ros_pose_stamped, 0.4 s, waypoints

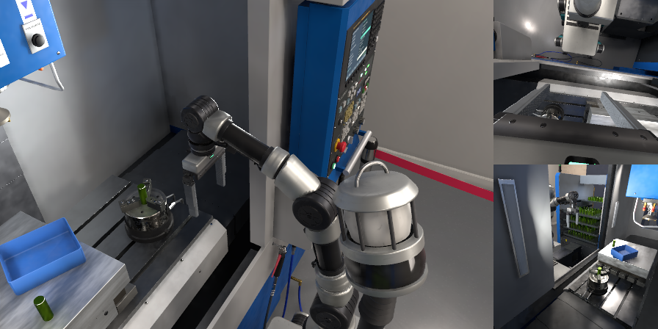R 424 -6 290, 0 0 -100, 0 100 0, 128. Camera -105 697 1121, 38 -67 -64, -87 -49 -1
pose: {position: {x: 0.4236, y: -0.0064, z: 0.2899}, orientation: {x: 0.000, y: -1.000, z: 0.000, w: 0.000}}
gripper: {position: 0.1280}

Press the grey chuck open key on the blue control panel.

pose: {position: {x: 0.4238, y: -0.0066, z: 0.3166}, orientation: {x: 0.000, y: -1.000, z: 0.000, w: 0.000}}
